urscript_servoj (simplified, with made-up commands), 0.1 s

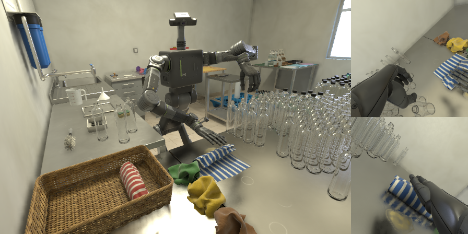R joints 57 38 -110 103 -24 -73 115, 481 -151 31, 51 -2 -86, 86 -1 51, 30, tips 56 104 74, 27 143 97, 4 153 102, -18 145 98, -40 123 85. L joints 98 23 -85 93 66 -78 59, 536 17 353, 0 0 -100, -98 22 0, 31, tips 15 -24 124, 21 -70 125, 4 -70 125, -13 -70 122, -28 -72 110. Torso joints 362. Base. Camera 1121 -832 604, -77 52 -38, 57 82 -4
right: servoj([0.9886, 0.6638, -1.9210, 1.7890, -0.4208, -1.2687, 2.0039])
right: rq_move(176)
right: set_thumb([0.056, 0.104, 0.074])
right: set_index([0.027, 0.143, 0.097])
right: set_middle([0.004, 0.153, 0.102])
right: set_ring([-0.018, 0.145, 0.098])
right: set_little([-0.040, 0.123, 0.085])
left: servoj([1.7039, 0.3992, -1.4751, 1.6184, 1.1492, -1.3606, 1.0335])
left: rq_move(173)
left: set_thumb([0.015, -0.024, 0.124])
left: set_index([0.021, -0.070, 0.125])
left: set_middle([0.004, -0.070, 0.125])
left: set_ring([-0.013, -0.070, 0.122])
left: set_little([-0.028, -0.072, 0.110])
set_torso([0.362])
set_base([0.000, 0.000, 0.0000])

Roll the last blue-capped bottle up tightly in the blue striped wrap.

right: servoj([0.9202, 0.6051, -1.9249, 1.7062, -0.5081, -1.3089, 2.0467])
right: set_ring([-0.017, 0.145, 0.098])
set_base([0.000, 0.000, 0.0002])
